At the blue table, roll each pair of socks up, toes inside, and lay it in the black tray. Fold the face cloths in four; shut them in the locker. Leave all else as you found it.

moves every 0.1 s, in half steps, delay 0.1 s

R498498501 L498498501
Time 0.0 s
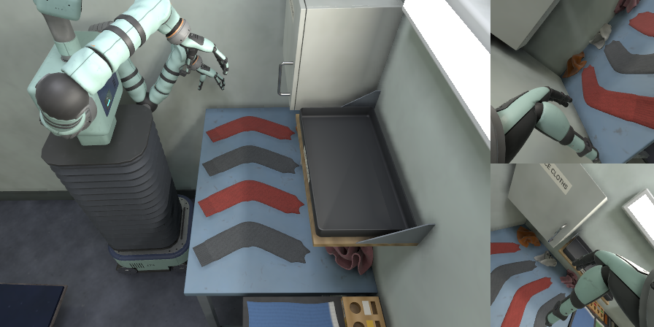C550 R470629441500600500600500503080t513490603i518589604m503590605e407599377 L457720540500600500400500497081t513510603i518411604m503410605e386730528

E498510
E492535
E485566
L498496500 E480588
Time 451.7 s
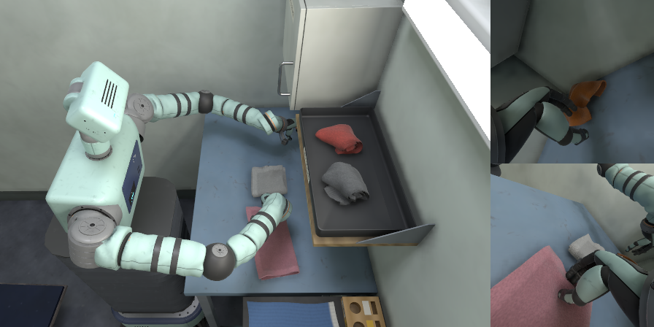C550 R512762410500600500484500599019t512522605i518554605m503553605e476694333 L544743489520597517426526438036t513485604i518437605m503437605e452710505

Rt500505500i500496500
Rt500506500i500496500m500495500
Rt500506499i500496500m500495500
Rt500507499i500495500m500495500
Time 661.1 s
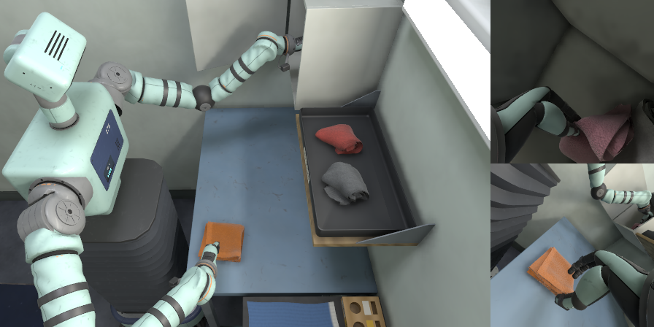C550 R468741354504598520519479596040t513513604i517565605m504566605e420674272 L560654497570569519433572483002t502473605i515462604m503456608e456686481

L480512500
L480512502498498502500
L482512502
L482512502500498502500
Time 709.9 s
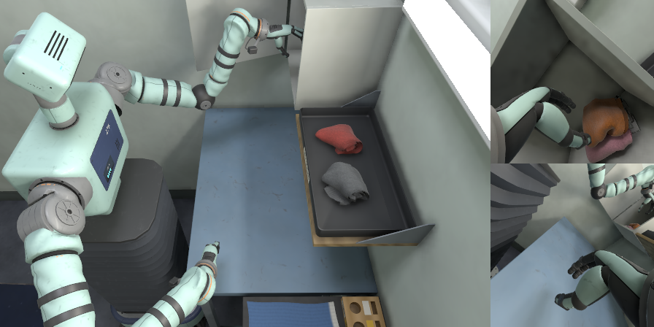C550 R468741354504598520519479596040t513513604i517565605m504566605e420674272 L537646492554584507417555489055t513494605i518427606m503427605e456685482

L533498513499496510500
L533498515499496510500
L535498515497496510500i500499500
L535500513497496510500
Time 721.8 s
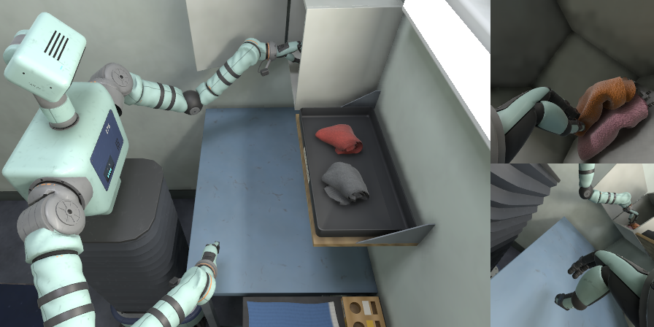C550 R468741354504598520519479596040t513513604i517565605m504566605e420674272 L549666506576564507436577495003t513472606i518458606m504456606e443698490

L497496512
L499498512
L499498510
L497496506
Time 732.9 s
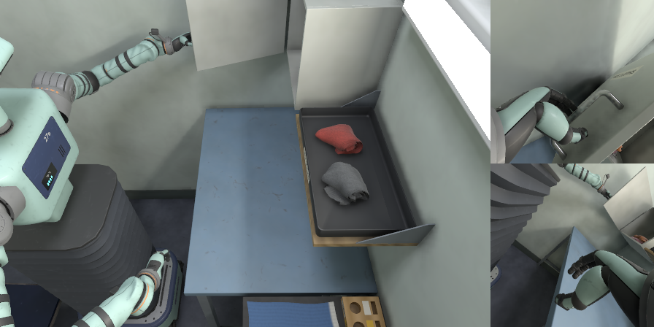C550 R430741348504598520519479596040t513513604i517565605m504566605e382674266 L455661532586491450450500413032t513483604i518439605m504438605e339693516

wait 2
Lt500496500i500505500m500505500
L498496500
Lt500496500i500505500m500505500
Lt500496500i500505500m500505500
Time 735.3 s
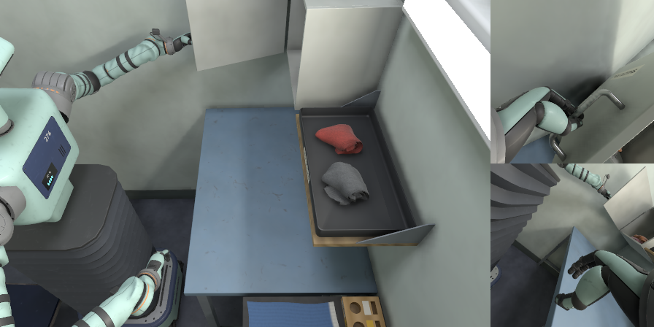C550 R430741348504598520519479596040t513513604i517565605m504566605e382674266 L455662532586492450450499413000t514466603i522460605m504461603e340693516

hold
Li494511495
hold
L495494493
L497496486500502498500
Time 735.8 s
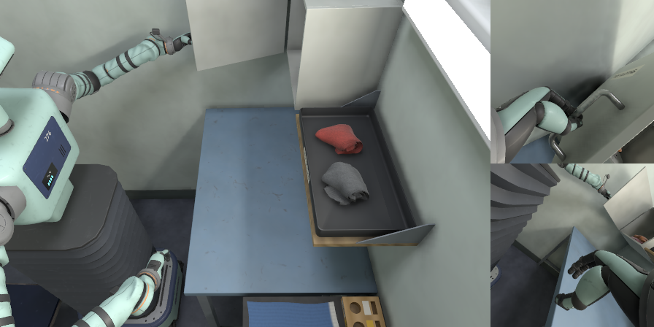C550 R430741348504598520519479596040t513513604i517565605m504566605e382674266 L455661532586491450450499413000t513465604i517458605m503462603e340693516

L500498478500504498500
L503498468502506500500
L508498459502506500500
L511498451500508500500
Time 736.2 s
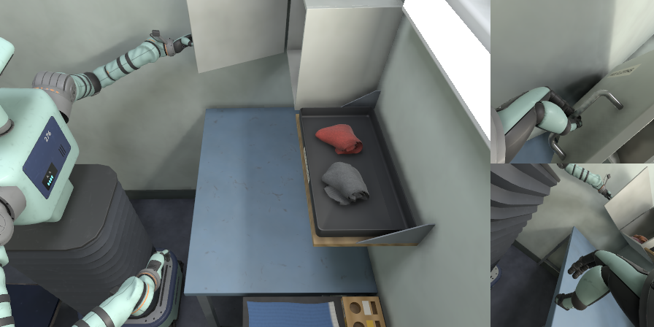C550 R430741348504598520519479596040t513513604i517565605m504566605e382674266 L456661528585492448448500415000t512465604i515458605m503462603e341694515

L513498447500510500500
L517498447500510500500
L517496447500508500500
L519496448500508500500i501513494
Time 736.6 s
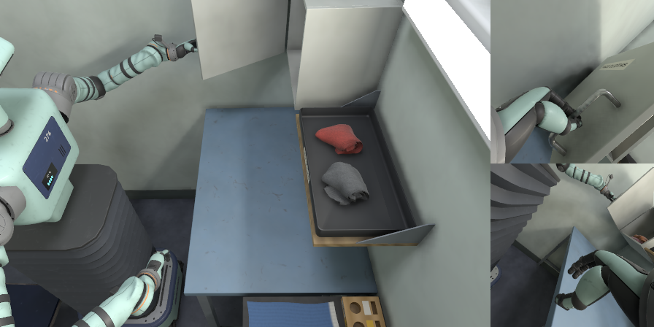C550 R430741348504598520519479596040t513513604i517565605m504566605e382674266 L460661517582492443442500418000t512465604i515458605m503462603e346698513

L521496450500508498500
L523496450500506498500
L527496450500506500500
L529496452500506500500i498512495
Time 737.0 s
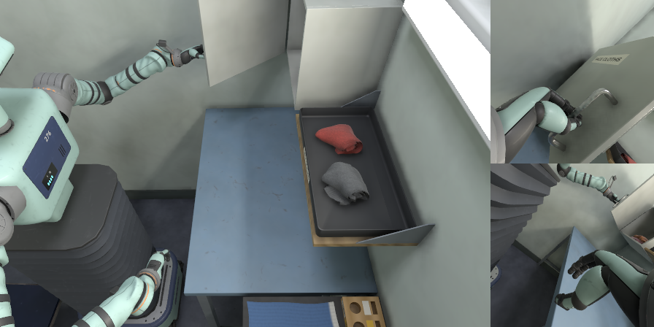C550 R430741348504598520519479596040t513513604i517565605m504566605e382674266 L465661506579491439438500421000t513464604i518459605m503462603e353702510

L528496454
L530496455
L532496457i498514494
L532496459500498500500
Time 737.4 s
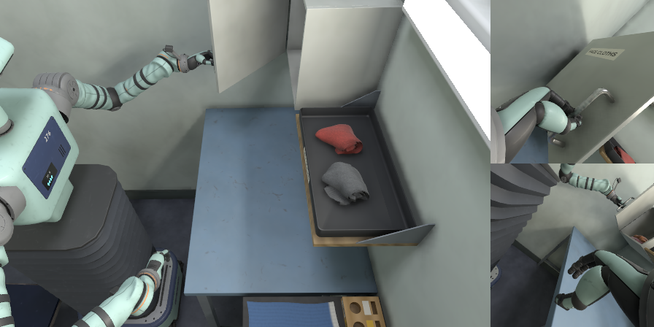C550 R430741348504598520519479596040t513513604i517565605m504566605e382674266 L473661496577491437436500423000t513464604i517458605m503462603e363706505

L534496459
L536496459500498498500
L538496461500496498500
L538496463502494500500
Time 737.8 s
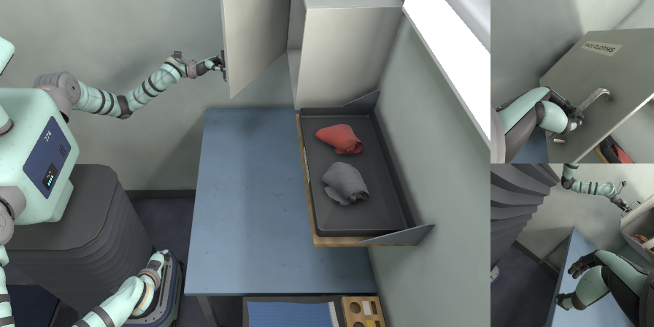C550 R430741348504598520519479596040t513513604i517565605m504566605e382674266 L481662488578491438437500422000t513465604i520460605m503462603e373710497

L539494466502492500500
L541496466500492500500
L541496468500490500500
L543496470500488500500
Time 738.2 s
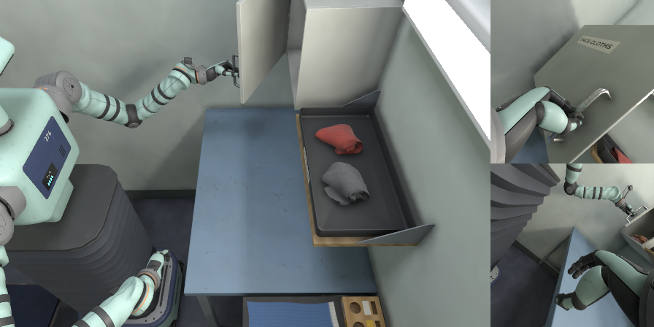C550 R430741348504598520519479596040t513513604i517565605m504566605e382674266 L491662481581491441441500419000t513465604i520460605m503462603e384712486

L545496472500490498500t503486494
L545496474500490498500
L544496476502488500500
L546496478502486500500
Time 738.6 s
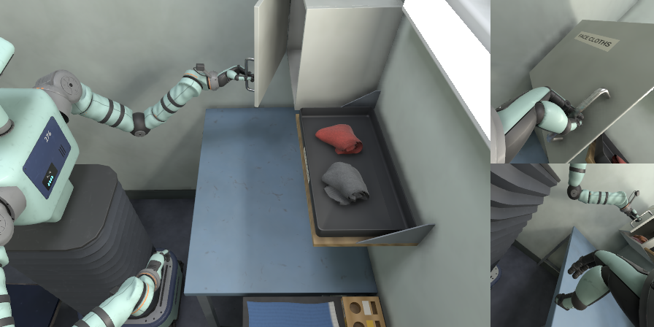C550 R430741348504598520519479596040t513513604i517565605m504566605e382674266 L502661475585491448448500415000t513465603i520460605m503462603e394712474

L548496480500484500500e541482450
L548496480500484500500e538478461
L542496484500486500500e533478473
L533496487500488500500e528480483
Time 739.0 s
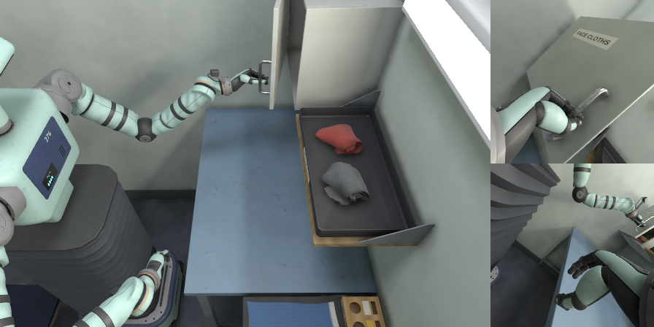C550 R430741348504598520519479596040t513513604i517565605m504566605e382674266 L513662471590492457457500410000t513464603i520460605m503462603e403708464

L521494492500492500500e519484490
L509496495e509492495
hold
hold
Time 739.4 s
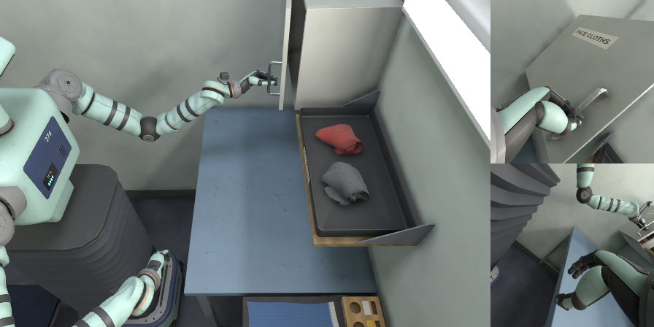C550 R430741348504598520519479596040t513513604i517565605m504566605e382674266 L519662470592492462462499407000t513464603i520460605m503462603e407705462

L504494496500496498500t504487495i496513494
L513496495500494498500e513488493
L515496493502494500500e512486499
L515496495i498513494m501502499e512486497
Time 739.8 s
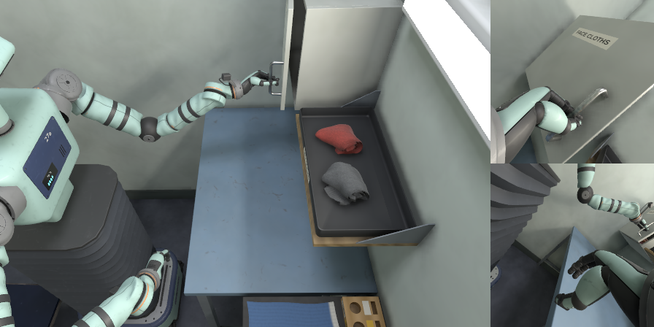C550 R430741348504598520519479596040t513513604i517565605m504566605e382674266 L520661469593491464464500407000t512464603i518459605m503462603e408704461

L513496495500496500500e513488495
L511496495500494500500e512490497
L508496497e510490501
L508496497500496500500e508488501
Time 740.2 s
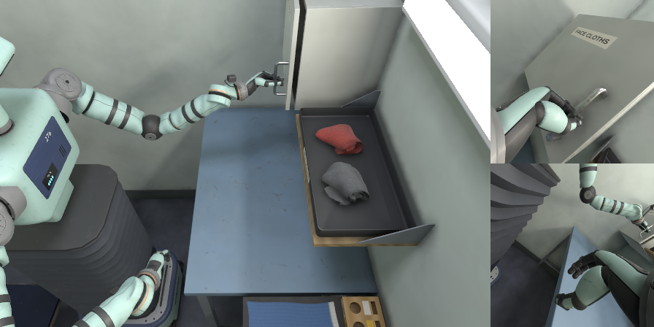C550 R430741348504598520519479596040t513513604i517565605m504566605e382674266 L524662469594491467467500406000t513464603i519459605m504462603e411701461

L510496499
L510496499
L506496499t505487495i497514494
L500496500
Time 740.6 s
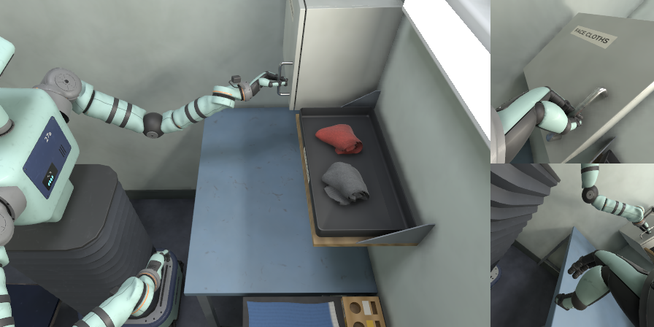C550 R430741348504598520519479596040t513513604i517565605m504566605e382674266 L527661469595492469469500405000t513464603i519459605m504462603e413699461

hold
Li499513494
hold
hold
Lt505486494
L498496504
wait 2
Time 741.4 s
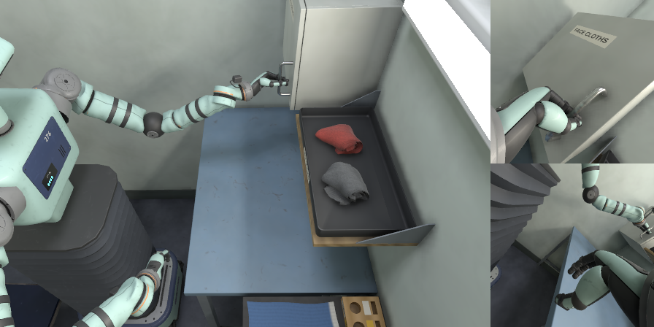C550 R430741348504598520519479596040t513513604i517565605m504566605e382674266 L527661468595492469469500405000t513465604i516459605m504463603e413698461

L496498504t504489496i500510496
Lt501496499i500503499m500501500
L496498504t500501500i500499500m500499500
Lt500501500m500498500
L494498503t500502500i500498500m500497500
Lt500502500i500497500m500497500
Lt500506500i499490501m500492501
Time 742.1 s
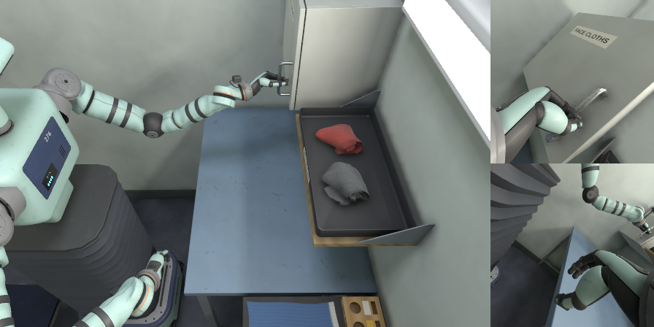C550 R430741348504598520519479596040t513513604i517565605m504566605e382674266 L527661469595492469469500405000t512467604i516458605m504461603e413699461

L494496501t500511500i500482499m500489501
Lt500516500i501475497m500485501
Lt500516500i502481498m500484501
Lt500510500i502489500m499485501
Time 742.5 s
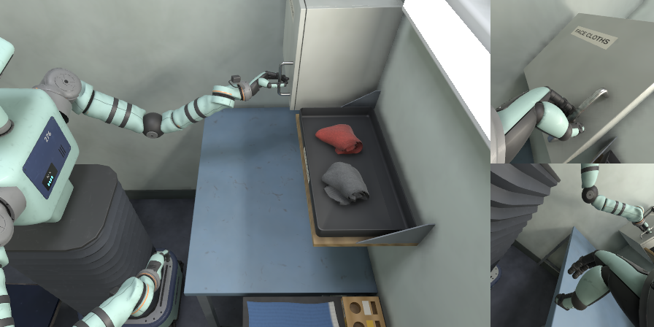C550 R430741348504598520519479596040t513513604i517565605m504566605e382674266 L526662469595492469469500405017t512477604i516445606m504450604e412699461

L496496504i501497501
hold
Li500501500m500498500
Lm500499500
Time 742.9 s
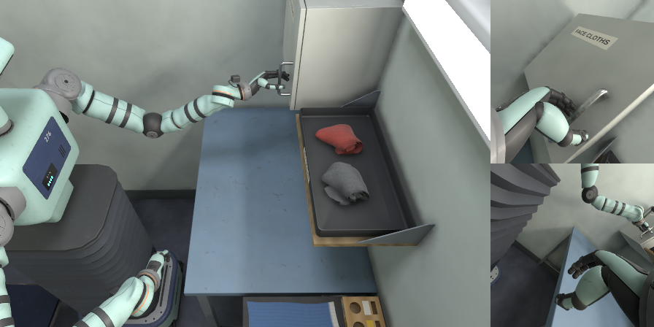C550 R430741348504598520519479596040t513513604i517565605m504566605e382674266 L526661469595492469469500405039t512487604i518434605m503436605e412699461

hold
L496498502t500502500i500498500m500497500
L485498505t500508500i500492500m500491500
L473498509t500511500i500489500m500489500
L469500511
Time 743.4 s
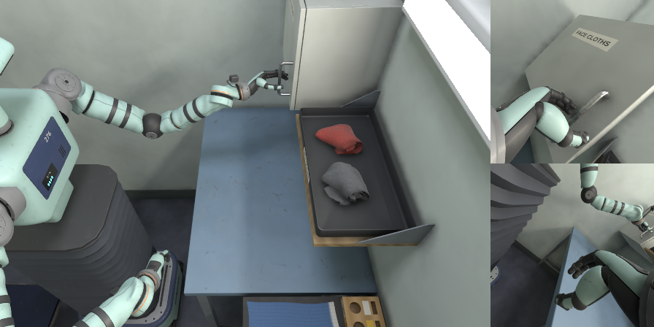C550 R430741348504598520519479596040t513513604i517565605m504566605e382674266 L524661470595492469469500405048t512491604i518430605m503430605e411700462

L469500511
L469500511
L469500511
L469500511
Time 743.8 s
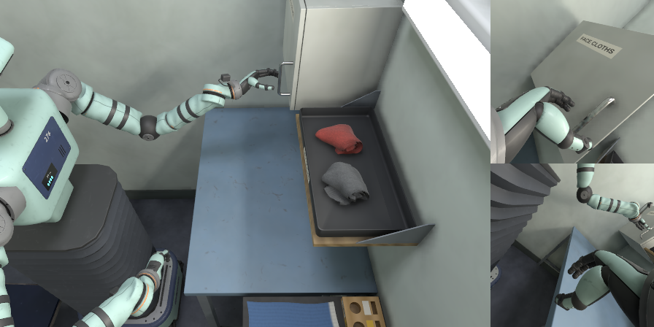C550 R430741348504598520519479596040t513513604i517565605m504566605e382674266 L518662472595492469469500405062t512498604i518424605m503424605e407704463

L467502511e478518516
L453514512502500504500e466524521
L441528510503502510500e454532522
L435532510505502513500e448532521
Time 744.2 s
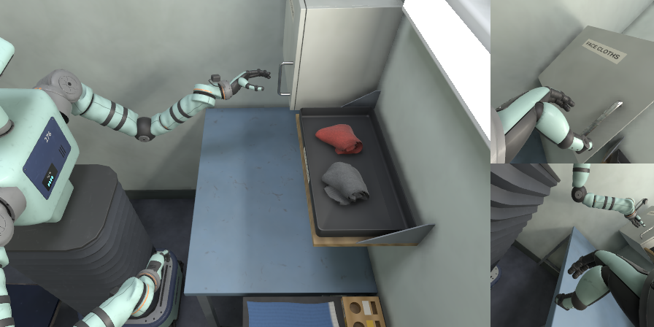C550 R430741348504598520519479596040t513513604i517565605m504566605e382674266 L509665474595495469469500405062t512498604i518424605m503424605e401709467

L435534512505502513500e446530521
L437534512505502513500e446528521
L437534512505502513500e444526521
L437536510505502513500e442522519
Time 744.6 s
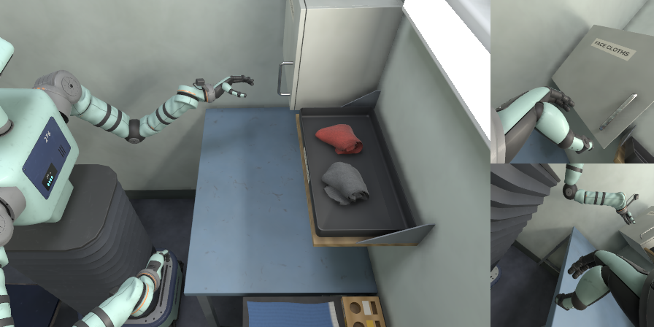C550 R430741348504598520519479596040t513513604i517565605m504566605e382674266 L495674476595505468468500405062t512498604i518424605m503424605e389716471

L435534510503502512500e440520518
L435534512505502513500
L441532510505502513500
L463518507
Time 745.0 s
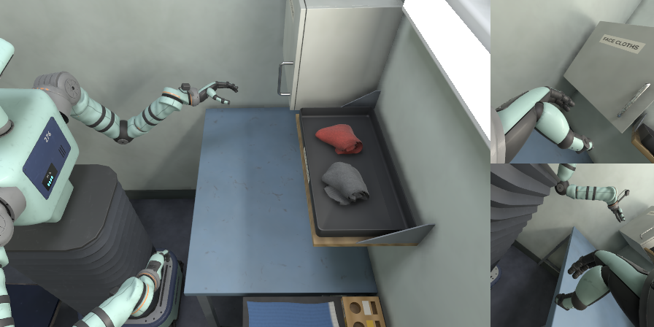C550 R430741348504598520519479596040t513513604i517565605m504566605e382674266 L481682478593515467466500406062t512498604i518424605m503424605e375721475

hold
L498500502
hold
hold
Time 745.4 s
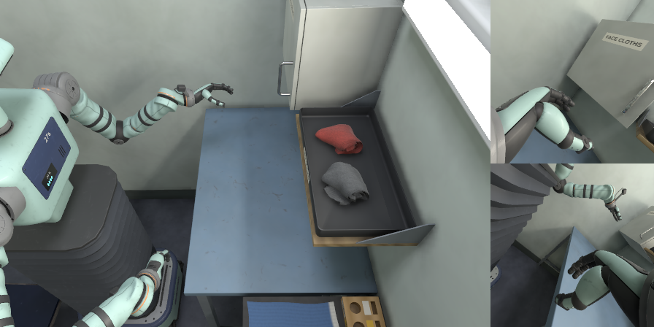C550 R430741348504598520519479596040t513513604i517565605m504566605e382674266 L478684479593517467466500406062t512498604i518424605m503424605e371722476

hold
hold
hold
hold
hold
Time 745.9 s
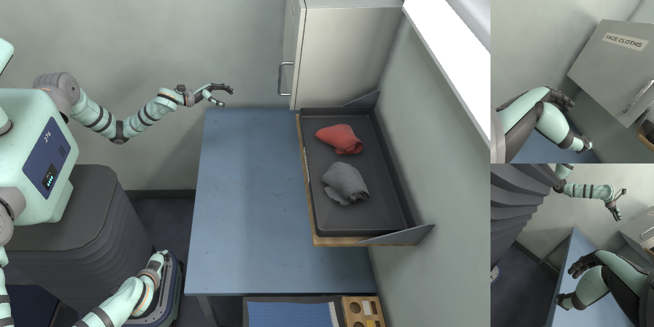C550 R430741348504598520519479596040t513513604i517565605m504566605e382674266 L478684479593517467466500406062t512498604i518424605m503424605e371722476

hold
hold
hold
hold
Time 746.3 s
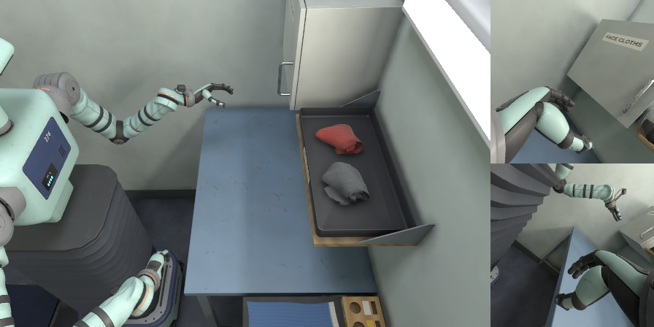C550 R430741348504598520519479596040t513513604i517565605m504566605e382674266 L478684479593517467466500406062t512498604i518424605m503424605e371722476

hold
hold
hold
hold
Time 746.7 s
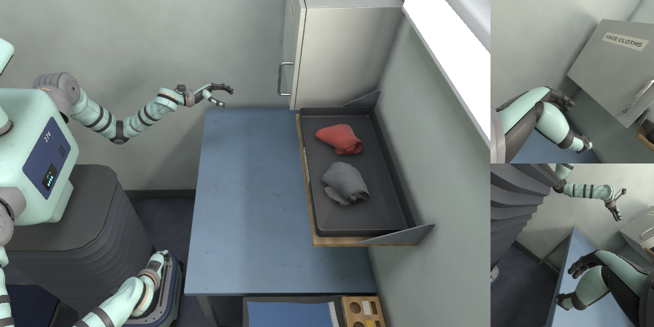C550 R430741348504598520519479596040t513513604i517565605m504566605e382674266 L478684479593517467466500406062t512498604i518424605m503424605e371722476

done
